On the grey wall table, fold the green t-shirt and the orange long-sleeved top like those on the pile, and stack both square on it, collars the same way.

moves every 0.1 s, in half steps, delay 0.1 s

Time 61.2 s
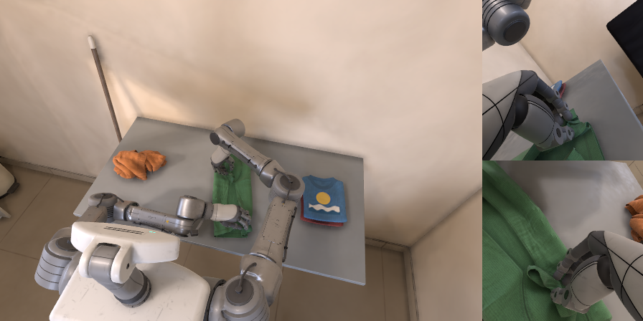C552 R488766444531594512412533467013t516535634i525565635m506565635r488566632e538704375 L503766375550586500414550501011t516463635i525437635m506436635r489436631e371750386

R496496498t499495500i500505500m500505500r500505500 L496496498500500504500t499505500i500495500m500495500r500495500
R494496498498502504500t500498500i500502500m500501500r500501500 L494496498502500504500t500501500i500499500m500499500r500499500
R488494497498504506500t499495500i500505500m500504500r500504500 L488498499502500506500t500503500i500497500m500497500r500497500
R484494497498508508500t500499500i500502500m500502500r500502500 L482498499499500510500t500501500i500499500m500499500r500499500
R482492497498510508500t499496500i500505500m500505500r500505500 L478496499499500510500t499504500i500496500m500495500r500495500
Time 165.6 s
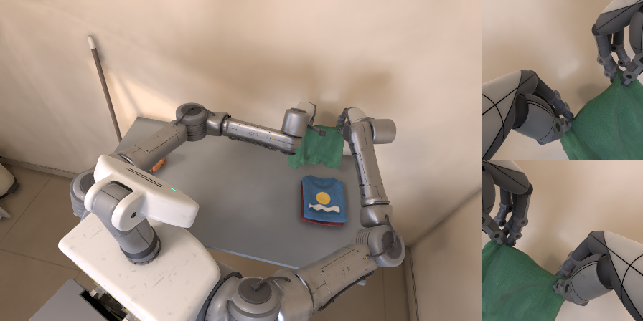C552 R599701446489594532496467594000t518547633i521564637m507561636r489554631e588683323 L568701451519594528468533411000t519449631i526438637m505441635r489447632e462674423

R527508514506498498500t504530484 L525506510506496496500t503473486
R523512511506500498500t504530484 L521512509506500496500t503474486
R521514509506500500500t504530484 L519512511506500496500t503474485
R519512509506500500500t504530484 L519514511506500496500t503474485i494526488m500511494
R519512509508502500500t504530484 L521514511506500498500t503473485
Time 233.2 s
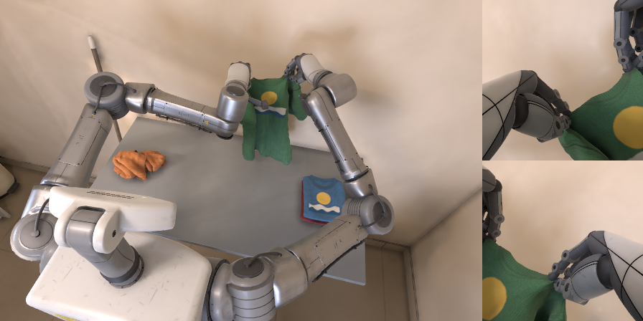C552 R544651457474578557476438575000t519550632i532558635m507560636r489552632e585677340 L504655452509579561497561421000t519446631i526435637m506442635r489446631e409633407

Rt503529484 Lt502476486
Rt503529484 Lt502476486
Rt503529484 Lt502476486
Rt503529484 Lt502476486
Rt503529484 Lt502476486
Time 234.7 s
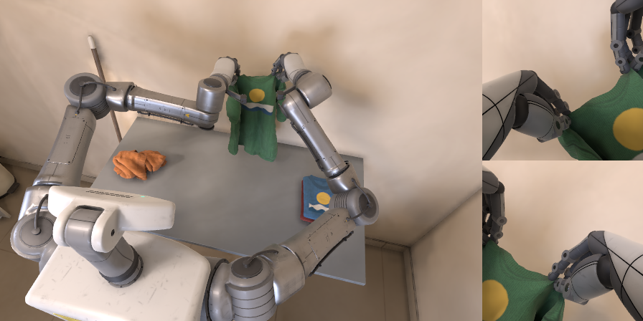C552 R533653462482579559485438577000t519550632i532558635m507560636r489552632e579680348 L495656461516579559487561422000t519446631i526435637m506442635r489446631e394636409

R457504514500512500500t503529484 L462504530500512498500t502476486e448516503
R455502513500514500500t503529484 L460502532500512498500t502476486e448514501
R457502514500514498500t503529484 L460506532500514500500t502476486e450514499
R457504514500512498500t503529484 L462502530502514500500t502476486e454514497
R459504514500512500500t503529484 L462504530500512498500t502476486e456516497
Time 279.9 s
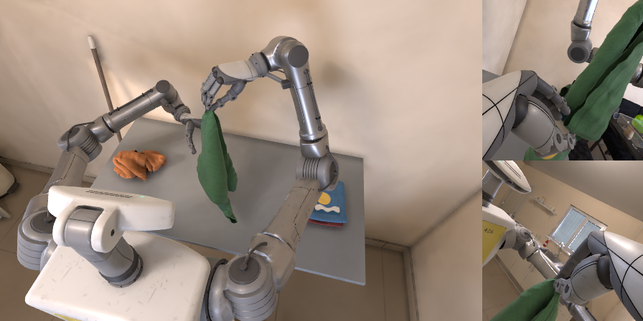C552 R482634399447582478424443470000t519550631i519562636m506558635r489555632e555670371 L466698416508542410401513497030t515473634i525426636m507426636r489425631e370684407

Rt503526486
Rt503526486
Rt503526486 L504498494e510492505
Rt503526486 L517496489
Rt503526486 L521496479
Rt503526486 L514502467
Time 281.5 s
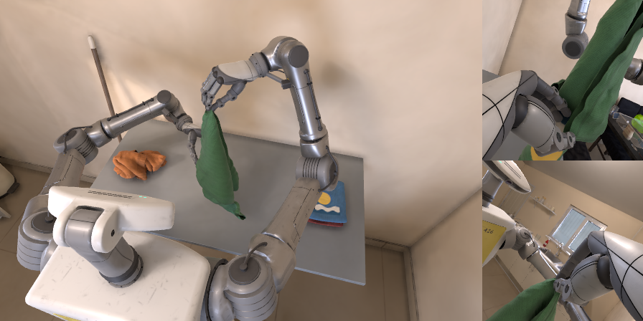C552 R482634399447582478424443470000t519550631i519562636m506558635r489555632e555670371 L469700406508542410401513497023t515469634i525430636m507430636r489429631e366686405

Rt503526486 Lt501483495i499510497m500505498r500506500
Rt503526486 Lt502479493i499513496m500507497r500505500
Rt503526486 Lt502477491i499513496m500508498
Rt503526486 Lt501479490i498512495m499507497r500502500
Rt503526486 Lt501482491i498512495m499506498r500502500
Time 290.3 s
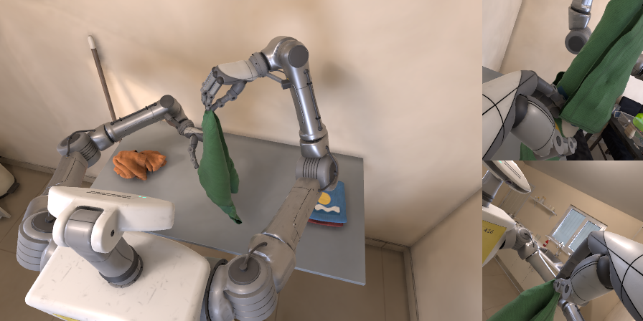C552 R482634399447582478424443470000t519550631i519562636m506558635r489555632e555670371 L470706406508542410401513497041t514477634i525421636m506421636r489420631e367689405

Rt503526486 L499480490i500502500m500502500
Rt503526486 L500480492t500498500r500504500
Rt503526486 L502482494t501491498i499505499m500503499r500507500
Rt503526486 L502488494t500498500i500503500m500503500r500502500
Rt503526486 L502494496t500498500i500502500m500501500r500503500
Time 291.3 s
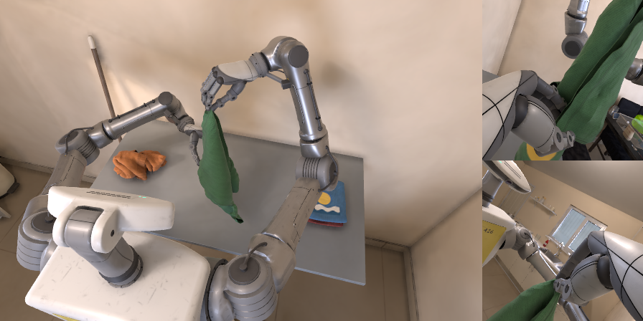C552 R482634399447582478424443470000t519550631i519562636m506558635r489555632e555670371 L471701405508542410401513497026t515470634i525429635m506427635r489429631e367687405

Rt503526486 L502498496t501492498i500504499m500502499r500505500
Rt503526486 L504498496t502481494i499510497m500506498r500505500
Rt503526486 Lt500499500i500502500m500502500r500502500
Rt503526486 L502498498t500502502i500501501m500503501r500502500
Rt503526486 L502498498t499506503i501499502m500502501r500503500
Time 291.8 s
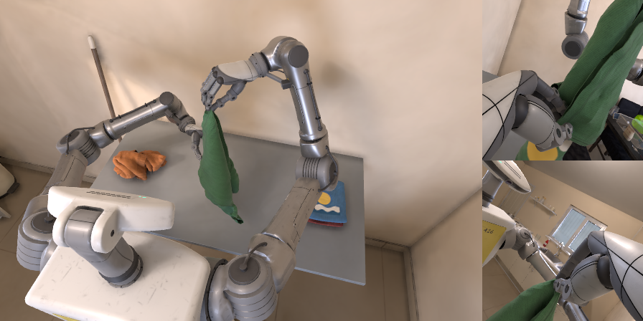C552 R482634399447582478424443470000t519550631i519562636m506558635r489555632e555670371 L471700404508542410401513497004t518456631i524438634m506434634r489435631e368687406

Rt503526486 L502498498t500500501i500503500m500504500r500504500
Rt503526486 L502498496t501496500i500504500m500505500r500504500
Rt503526486 L502498496t501496500i500505500m500504500r500505500
Rt503526486 L504498496t501496500m500504500r500505500
Rt503526486 L502498498t501496500i500505500m500505500r500505500
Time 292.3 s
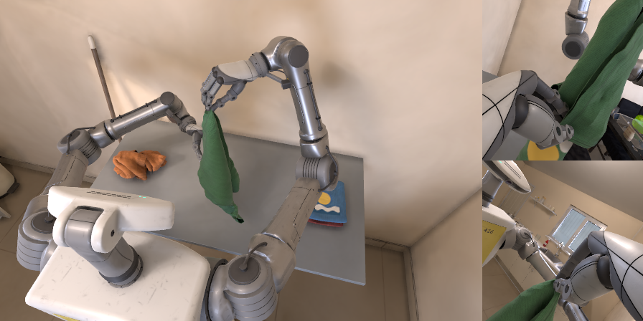C552 R482634399447582478424443470000t519550631i519562636m506558635r489555632e555670371 L472700405508542410401513497003t517459634i525440635m506440635r489441632e369687406

Rt503526486 Lt501496500i500505500r500506500
Rt503526486 Lt501495500i500506500m500505500r500505500
Rt503526486 Lt501494500i500507499m500506500r500504500
Rt503526486 Lt500497499
Rt503526486 Lt502485495i498509497m500505497
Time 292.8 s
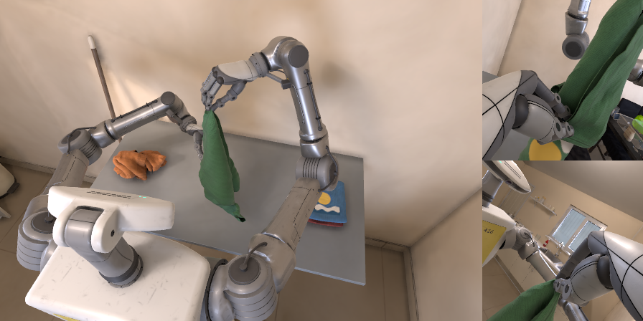C552 R482634399447582478424443470000t519550631i519562636m506558635r489555632e555670371 L473700405508542410401513497000t517460636i526444636m506444637r489448632e369687406

Rt503526486 Lt504469488i495515493m499509494
Rt503526486 Lt506457480i493521490m499512493
Rt503526486 Lt506457479i494523489
Rt503526486 Lt506459479i495525488m500511494
Rt503526486 Lt505460479
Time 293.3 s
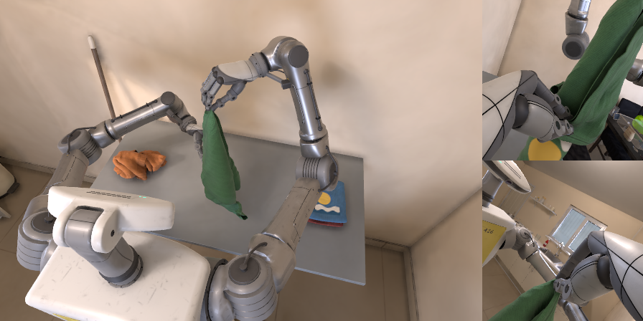C552 R482634399447582478424443470000t519550631i519562636m506558635r489555632e555670371 L473700405508542410401513497000t517457635i526444636m506446635r489449632e369687406

Rt503526486 Lt505460479
Rt503526486 Lt505460479
Rt503526486 Lt505460479
Rt503526486 Lt505460479
Rt503526486 Lt505460479
Rt503526486 Lt505460479
Rt503526486 Lt505460479
Rt503526486 Lt505460479
Rt503526486 Lt505460479
Rt503526486 Lt505460479
R500500494496508498500t503526486 L494496496502496504500t505460479e492486502
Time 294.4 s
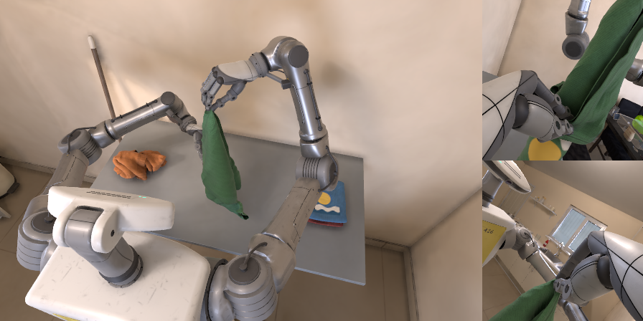C552 R482634399447582478424443470000t519550631i519562636m506558635r489555632e555670371 L473700405508542410401513497000t517456635i526443636m507446635r489449632e369687406

R504500492492516494500t503526486 L488494495506490508500t505460479
R507502490490522491500t503526486 L482490495507488510500t505460479
R507502488491524489500t503526486 L480488495507488512500t505460479
R507502488489524489500t503526486 L480488495507488512500t505460479
R509502490488524491500t503526486 L480488497507488512500t505460479
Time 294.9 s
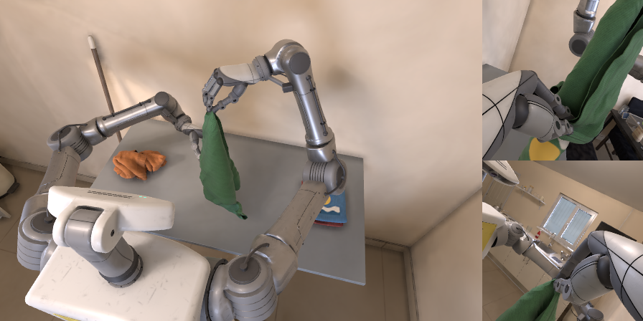C552 R483634398449584480416447487000t519550631i519562636m506558635r489555632e563670366 L469699404512547413401504489000t517456635i526443636m507446635r489449632e360679405

R511504491490524491500t503526486 L478488497507488512500t505460479
R511504489490522491500t503526486 L478486495507488512500t505460479
R509504486490522491500t503526486 L478484493507486510500t505460479
R509504486488524491500t503526486 L478482493505488510500t505460479
R511504487489524489500t503526486 L476482495505488512500t505460479
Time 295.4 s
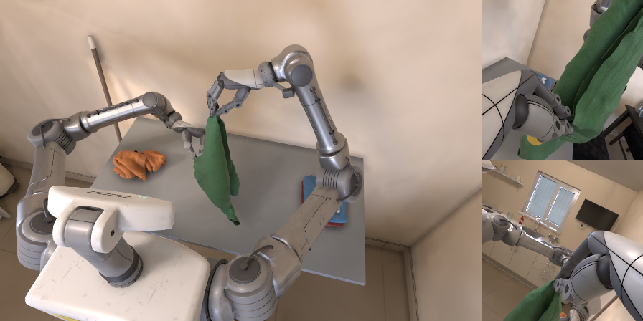C552 R486636396452586482412453508000t519550631i519562636m506558635r489555632e569668360 L465696404516553417402496479000t517456635i526443636m507446635r489449632e352672403

R513504487489522489500t503526486 L478482495507488512500t505460479
R513506487490522491500t503526486 L478480493507488512500t505460479
R513506487490524491500t503526486 L478478493507488512500t505460479
R513504487491524489500t503526486e515492483 L478476493507488512500t505460479e477454489
R513504485489522489500t503526486e526480471 L480476493507488510500t505460479
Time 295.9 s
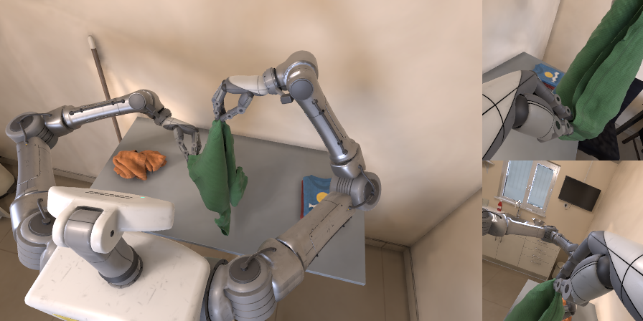C552 R490638393457589484413464533000t519550631i519562636m506558635r489555632e578664351 L458691403519561423407486466000t517456635i526443636m507446635r489449632e343660399

R511506485488522491500t503526486 L480476493507488510500t505460479
R513506485490524491500t503526486 L481476491507488512500t505460479
R513504487491524489500t503526486 L481472491507488512500t505460479
R513506485491524489500t503526486 L482472491507488512500t505460479
R513506485490522491500t503526486 L482474491505488512500t505460479e489458487
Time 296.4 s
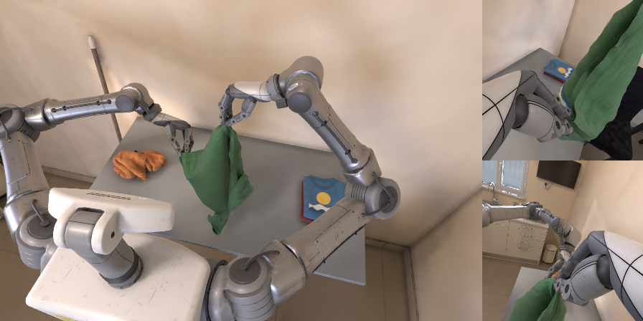C552 R493640390461590483419474552000t519550631i519562636m506558635r489555632e584659344 L454686402520567428413479456000t517456635i526443636m507446635r489449632e338651396

R515506487488522491500t503526486 L482474491505488512500t505460479
R515508487489524489500t503526486 L483472489507488512500t505460479
R513508485489524489500t503526486 L483472489507488512500t505460479
R513506485491522489500t503526486 L485470489507488512500t505460479
R513504487491522489500t503526486 L485470489507488512500t505460479
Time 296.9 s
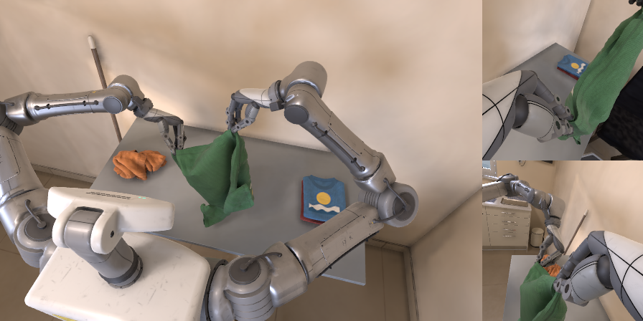C552 R497642387466592482432489572000t519550631i519562636m506558635r489555632e589652335 L449679400520574435422472444000t517456635i526443636m507447635r489449632e334639391

R513506487490524491500t503526486 L486468491507488512500t505460479
R513506487490524491500t503526486 L486468491507488512500t505460479
R513506485489522489500t503526486 L487468489505488510500t505460479
R513506487489522489500t503526486 L487470489505488510500t505460479
R511506487489524489500t503526486 L489468489507488512500t505460479
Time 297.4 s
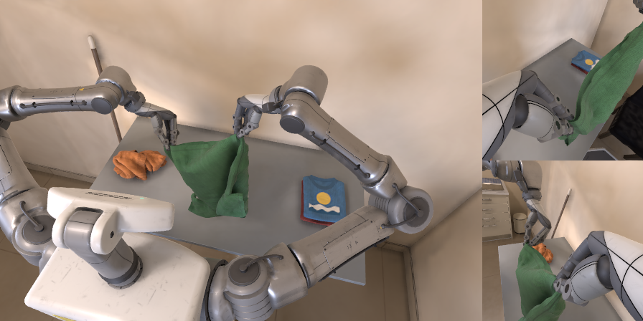C552 R501644384469593480446500584000t519550631i519562636m506558635r489555632e591647330 L446672398519579442431468435000t517456635i526443636m507447635r489449632e332632387

R511506487491524489500t503526486 L491468489507488512500t505460479
R513506487491522489500t503526486 L491468489507488512500t505460479
R513506489491522489500t503526486 L491468489507488512500t505460479
R511504489488524491500t503526486 L493466490507488512500t505460479
R511504489488524491500t503526486 L493468490505488512500t505460479
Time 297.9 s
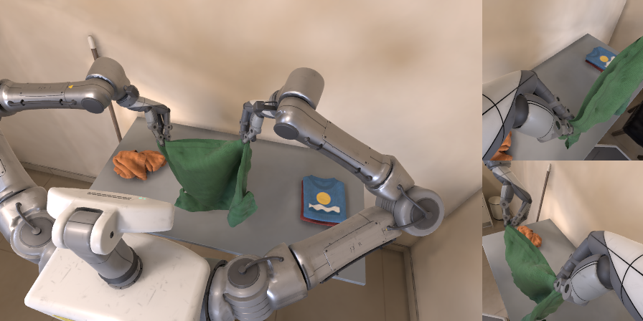C552 R505647381474594477468514594000t519550631i519562636m506558635r489555632e591640326 L443663396516585450444466424000t517456635i526443636m507447635r489449632e333623384

R511504489491522489500t503526486 L495468490505488512500t505460479
R509504488491522489500t503526486 L495468490507488512500t505460479
R507504490489522489500t503526486 L497470490507488512500t505460479
R509504490489524489500t503526486 L497472488507488512500t505460479e518468497
R509504490491524489500t503526486 L499472490507488512500t505460479e520468497
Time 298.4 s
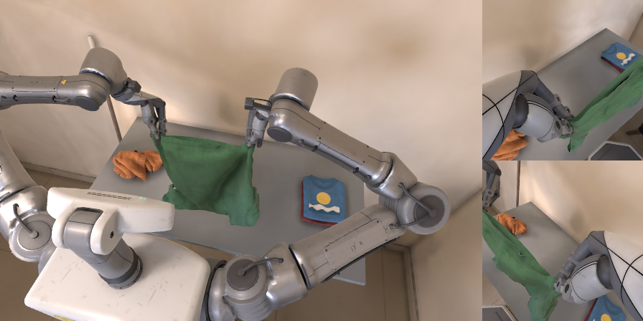C552 R508648379476593473490525596000t519550631i519562636m506558635r489555632e590635326 L442656394512589456457465417000t517456635i526443636m507447635r489449632e337616383

R507504490491522489500t503526486 L499474490507488512500t505460479
R504504492488522491500t503526486 L499476490505488512500t505460479
R504502494488522491500t503526486 L500476492505490510500t505460479
R504500496492516494500t503526486 L500484494506492508500t505460479
R500498496498506496500t503526486 Lt505460479
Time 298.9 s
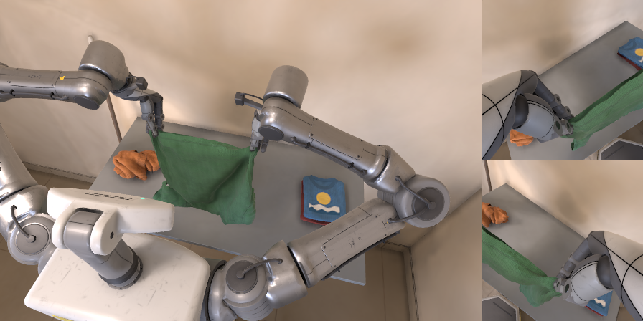C552 R510649377478592469510534594000t519550631i519562636m506558635r489555632e588631327 L442650393507592462469466411000t517456635i526443636m507447635r489449632e341610383

R498498496t503526486 Lt505460479
Rt503526486 Lt505460479
Rt503526486 Lt505460479
Rt503526486 Lt505460479
Rt503526486 Lt505460479
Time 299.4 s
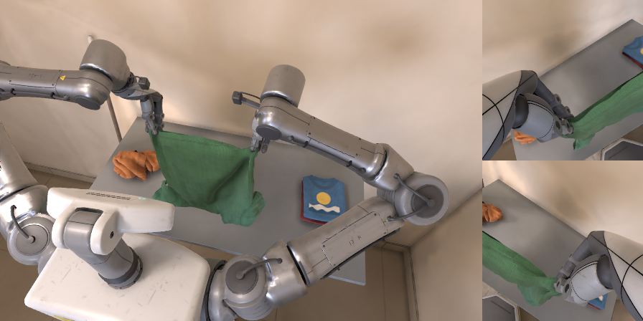C552 R510650377479593469513534593000t519550631i519563636m506558635r489555632e588630327 L442650393506593463471466410000t517456635i526443636m507447635r489449632e342609383

Rt503526486 Lt505460479
Rt503526486 Lt505460479
Rt503526486 Lt505460479
Rt503526486 Lt505460479
Rt503526486 Lt505460479
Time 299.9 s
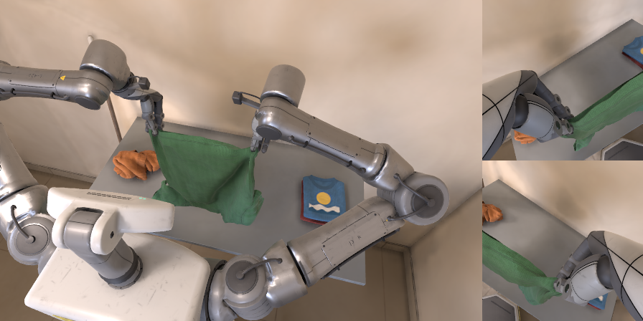C552 R510650377479593469513534593000t519550631i519563636m506558635r489555632e588630327 L442650393506593463471466410000t517456635i526443636m507447635r489449632e342609383

Rt503526486 Lt505460479
Rt503526486 Lt505460479
Rt503526486 Lt505460479
Rt503526486 Lt505460479
Rt503526486 Lt505460479
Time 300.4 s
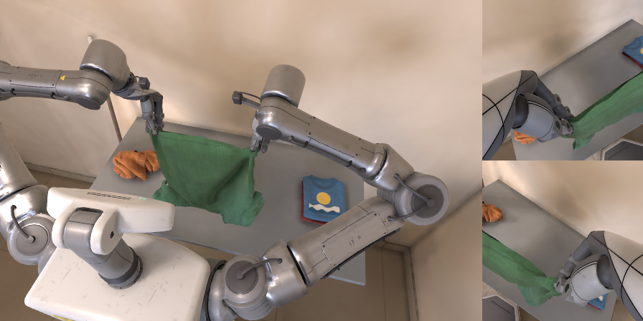C552 R510650377479593469513534593000t519550631i519563636m506558635r489555632e588630327 L442650393506593463471466410000t517456635i526443636m507447635r489449632e342609383

Rt503526486 Lt505460479
Rt503526486 Lt505460479
Rt503526486 Lt505460479
Rt503526486 Lt505460479
Rt503526486 Lt505460479
Rt503526486 Lt505460479
